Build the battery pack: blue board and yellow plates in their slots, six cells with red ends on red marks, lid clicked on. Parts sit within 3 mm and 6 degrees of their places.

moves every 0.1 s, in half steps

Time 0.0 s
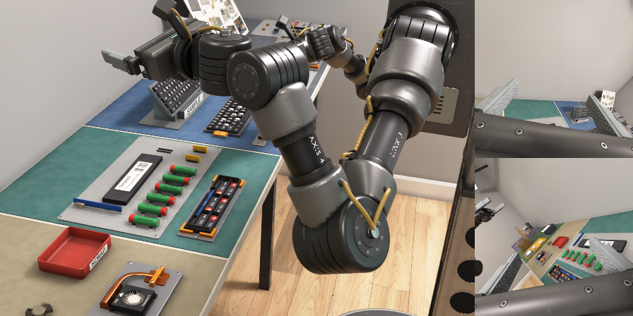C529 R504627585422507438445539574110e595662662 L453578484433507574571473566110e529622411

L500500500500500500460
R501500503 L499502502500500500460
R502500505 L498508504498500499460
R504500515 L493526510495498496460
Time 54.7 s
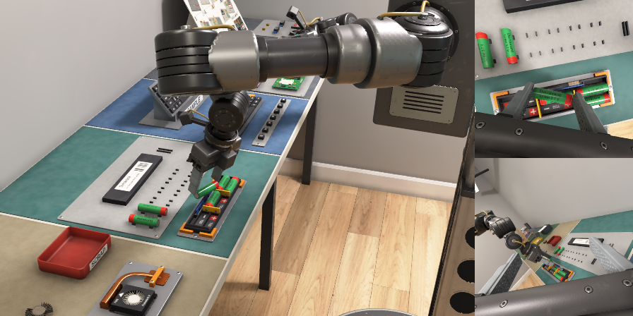C529 R512627608422507438445539574110e616649680 L479677535474594520560500580064e475583471

L538500493498444499500
L528500495498456499500
L519506495500472500500
L512512499500484500500e498500534
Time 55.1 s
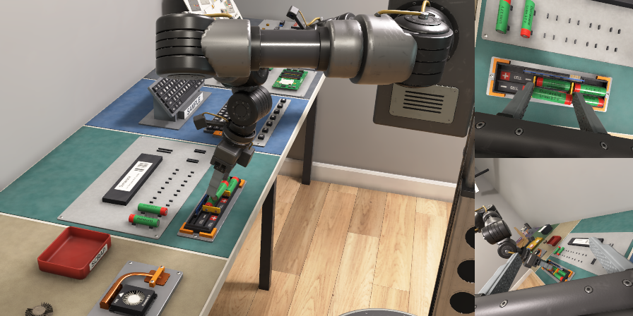C529 R512627609422507438445539574110e616649680 L485678534469594511533500594064e474582484

L505520498
L501524498498496499500
L501524498
L502518501
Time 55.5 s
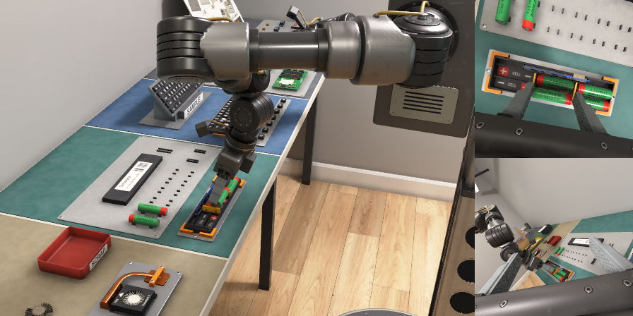C529 R512627609422507438445539574110e616649680 L486682533469595509529501596064e474584487

L502512501
hold
L500502500
L500502500
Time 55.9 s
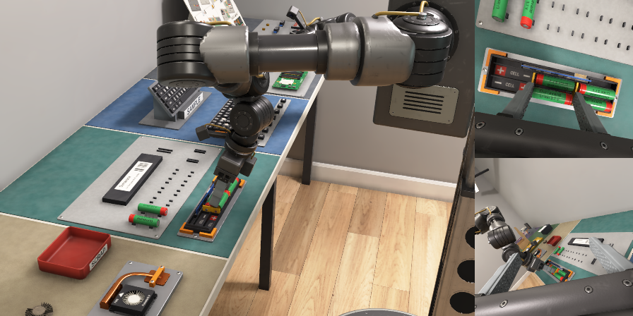C529 R512627609422507438445539574110e616649680 L486684534469595509529501596064e474586487

hold
hold
hold
L500500500502500501510
hold
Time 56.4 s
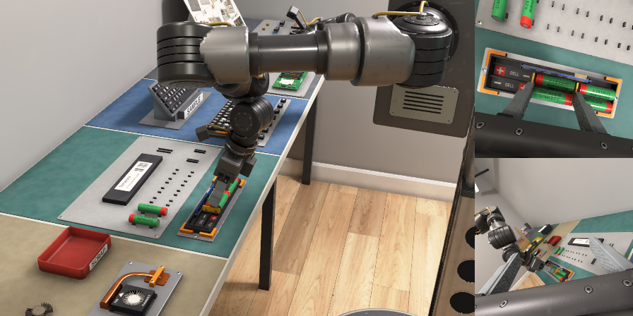C529 R512627609422507438445539574110e616649680 L486684534469595509529500596068e474586487

hold
hold
L500496500
L500490500
